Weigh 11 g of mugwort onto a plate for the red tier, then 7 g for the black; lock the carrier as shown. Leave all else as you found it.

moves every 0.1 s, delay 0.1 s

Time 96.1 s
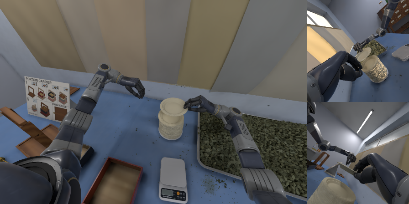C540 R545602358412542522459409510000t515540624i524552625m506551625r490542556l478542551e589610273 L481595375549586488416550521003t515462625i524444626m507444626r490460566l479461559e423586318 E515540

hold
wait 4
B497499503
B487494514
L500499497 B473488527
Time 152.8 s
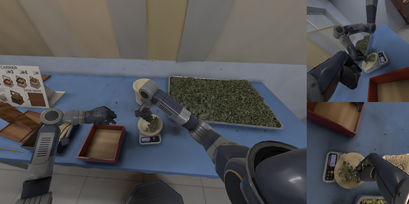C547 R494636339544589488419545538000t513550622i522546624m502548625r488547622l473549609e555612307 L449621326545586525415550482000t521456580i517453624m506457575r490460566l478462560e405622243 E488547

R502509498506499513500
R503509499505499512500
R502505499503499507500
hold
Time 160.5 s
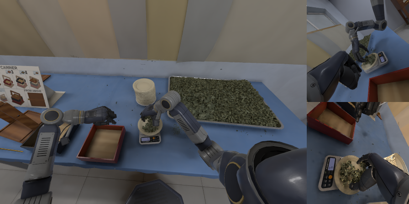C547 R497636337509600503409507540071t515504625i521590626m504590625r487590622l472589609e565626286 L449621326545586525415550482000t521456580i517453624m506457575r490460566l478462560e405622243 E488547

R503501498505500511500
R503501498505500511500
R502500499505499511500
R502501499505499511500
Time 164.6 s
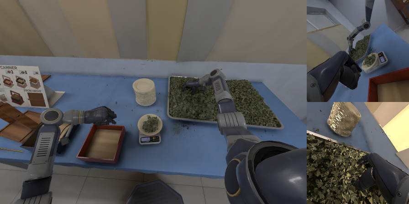C547 R566639403497599510421491560048t515515624i521578625m504578625r487579622l472581609e581598310 L449621326545586525415549482000t521456580i517453624m506457575r490460566l478462560e405622243 E488547

hold
Rr500499499
hold
Rt499500500
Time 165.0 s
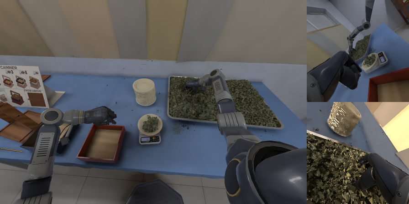C547 R566639403497599510421491560048t515515624i521578625m504578625r487579621l472581609e581598310 L449621326545586525415549482000t521456580i517453624m506457575r490460566l478462560e405622243 E488547

Rt499501500i500499500m500499500
R500499499500500499500t500505500i500495500m500495500r500496501l500496500
R499499499499500498500
R499499499498500498500t500505500i500495500m500495500r500496500l500496500
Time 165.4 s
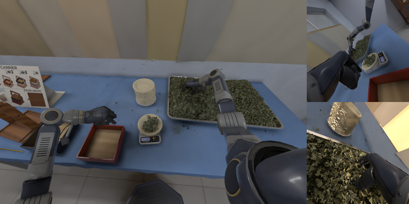C547 R566639404498599510420492560043t515518624i521576625m504575625r487576621l472579609e581598310 L449621326545586525415549482000t521456580i517453624m506457575r490460566l478462560e405622243 E488547

R499500499498500498500t500504500i500495500m500495500r500495500l500496500
R499499500499501498500t500504500i500495500m500495500r500495500l500496500
R500499499499501497500t500504500i500495500m500495500r500495500l500496500
R500499499498500497500t500504500i500495500m500495500r500495500l500495500
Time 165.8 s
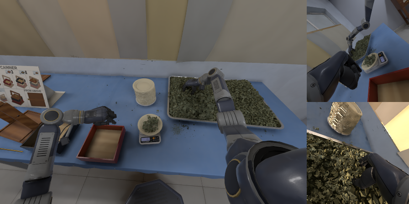C547 R566639404501600508421496561032t515522624i521570625m504569625r487571622l472574609e580597311 L449621326545586525415549482000t521456580i517453624m506457575r490460566l478462560e405622243 E488547

R499500499498500498500t500504500i500495500m500495500r500495500l500495500
R499500499498500498500t500504500i500495500m500495500r500495500l500495500
R500499499498500498500t500505500i500495500m500495500r500495500l500495500
R500499499499500498500t500505500i500495500m500495500r500495500l500494500
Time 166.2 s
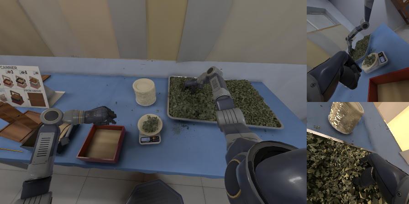C547 R566639404505600505421501561022t515527625i521564625m504563625r487565622l472568609e580595312 L449621326545586525415549482000t521456580i517453624m506457575r490460566l478462560e405622243 E488547

R499499499499500498500t499505500i500495500m500495500r500495500l500494500
R499499499498500498500t499505500i500495500m500495500r500495500l500494500
R499499499498500498500t500505500i500494500m500494500r500495500l500494500
R500500499498501497500t500506500i500494500m500494500r500495500l500494500
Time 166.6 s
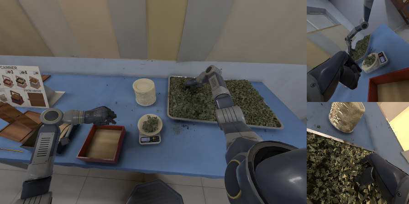C547 R566639404508600502421505561010t515532625i521558626m504557626r487558622l472560610e579594313 L449621326545586525415549482000t521456580i517453624m506457575r490460566l478462560e405622243 E488547

Rt500506500i500494500m500494500r500495500l501494500
R500499499499500499500t500506499i500493499m500494499r500495500l501494500
Rt500506499i500493498m500494499r500494500l500494500
Rt500506499r500494500l500495499
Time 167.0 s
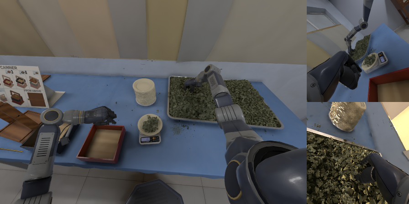C547 R566639404511599500421509561000t515538625i521551626m504550626r487552622l472553610e578592314 L449621326545586525415549482000t521456580i517453624m506457575r490460566l478462560e405622243 E488547

Rt500506500i500496499
Rt500506500
Rt500507499
Rt500507498m501497499
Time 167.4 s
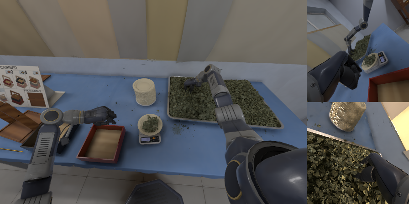C547 R566639404511599500421509561000t515540626i522550626m503548626r487547622l472549609e578592314 L449621326545586525415549482000t521456580i517453624m506457575r490460566l478462560e405622243 E488547

R499499498t501517494i498491497m501494498
Rt503527488i498485494m501492496
Rt504531484i497482492m501490495
Rt505530484m501492495
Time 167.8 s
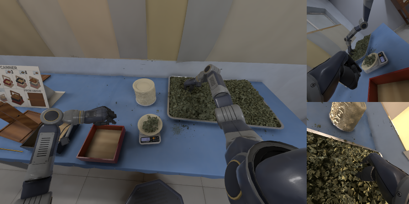C547 R566639403511599500421509561000t513545624i518551625m504546625r487547622l472549609e578592314 L449621326545586525415549482000t521456580i517453624m506457575r490460566l478462560e405622243 E488547

hold
hold
Rt506525487i496483492
hold
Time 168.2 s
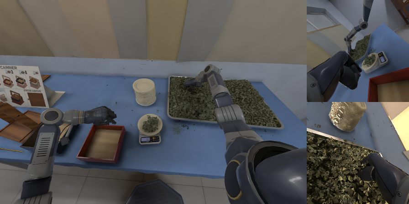C547 R566639403511599500421509561000t514551622i523548625m503545625r487547622l472549609e578592314 L449621326545586525415549482000t521456580i517453624m506457575r490460566l478462560e405622243 E488547

R500498499
R500489499
R499480499t505522488e505491502
R500476498
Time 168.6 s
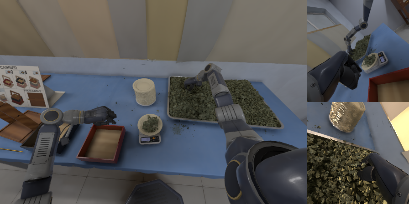C547 R565636404511599500421508561000t513552622i523548625m503545625r487547622l472549609e578592314 L449621326545586525415549482000t521456580i517453624m506457575r490460566l478462560e405622243 E488547

R500477498
R498478497
R496480495
R493485490
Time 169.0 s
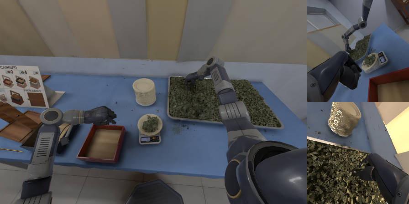C547 R565626403511599500421508561000t513552622i523548625m503545625r487547622l472549609e581589315 L449621326545586525415549482000t521456580i517453624m506457575r490460566l478462560e405622243 E488547

R489489485
R486493480
R484495479
R483496479
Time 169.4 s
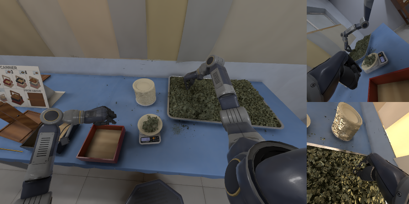C547 R560622396511599500421509561000t513552621i523548625m503545625r487547622l472549609e583593311 L449621326545586525415549482000t521456580i517453624m506457575r490460566l478462560e405622243 E488547

R484496480
R491498487
R497499495
hold
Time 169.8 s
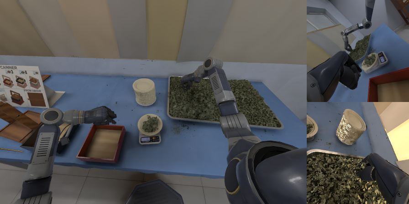C547 R555621390511599500421509561000t513553621i522548625m503545624r487547622l472549609e584599307 L449621326545586525415549482000t521456580i517453624m506457575r490460566l478462560e405622243 E488547

hold
hold
hold
hold
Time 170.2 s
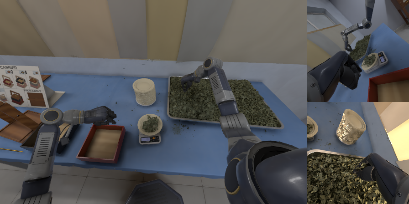C547 R555621390511599500421509561000t513553621i522548625m503545624r487547622l472549609e583599307 L449621326545586525415549482000t521456580i517453624m506457575r490460566l478462560e405622243 E488547

hold
hold
hold
hold
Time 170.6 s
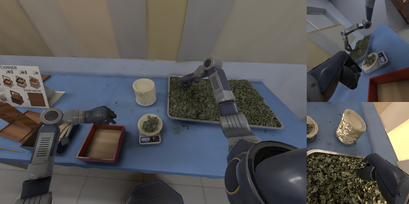C547 R555621390511599500421509561000t513553621i522548625m503545624r487547622l472549609e583599307 L449621326545586525415549482000t521456580i517453624m506457575r490460566l478462560e405622243 E488547

hold
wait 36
R491502488
R483505478
R481506475
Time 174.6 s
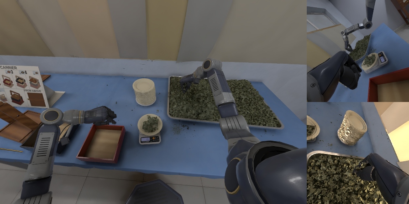C547 R552622386511599500421508561000t513553621i522548625m503545624r487547622l472549609e583600306 L449621326545586525415549482000t521456580i517453624m506457575r490460566l478462560e405622243 E488547

R481505475
R481506475
R481506475e498513487
R480506475e498512488
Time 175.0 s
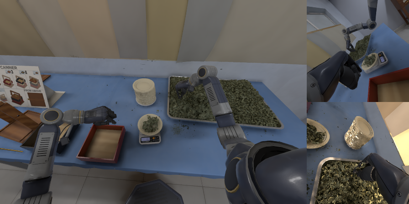C547 R543625376511599500421508561000t513553621i522548625m503545624r487547622l472549609e582609300 L449621326545586525415549482000t521456580i517453624m506457575r490460566l478462560e405622243 E488547

R480506475
R481506475
R480505476
R478505478
